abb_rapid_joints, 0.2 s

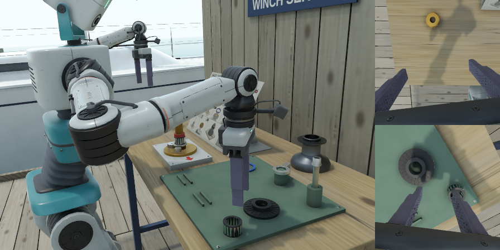R joints 123 109 -113 110 -97 100 -126, 284 -546 75, 2 0 -100, -78 -63 -1, 62. L joints 109 64 -89 93 -80 108 -149, 450 379 219, 0 0 -100, 0 -100 0, 128. Torso joints 366. Base. Camera -129 -1034 429, 48 83 -28, 86 -51 -5
T_ROB_R: MoveAbsJ [122.9,108.9,-113.4,110.1,-96.9,100.1,-126.3], vmax, fine, tool0;
T_ROB_R: g_MoveTo 61.6;
T_ROB_L: MoveAbsJ [109.1,63.7,-88.6,93.2,-80.1,107.9,-148.7], vmax, fine, tool0;
T_ROB_L: g_MoveTo 128.0;
Set_torso [365.9];
Set_base [0.0,0.0,0.0];

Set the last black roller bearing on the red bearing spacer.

T_ROB_R: MoveAbsJ [120.6,114.1,-111.1,109.4,-99.1,100.4,-132.4], vmax, fine, tool0;
Set_base [-0.1,0.0,0.0];
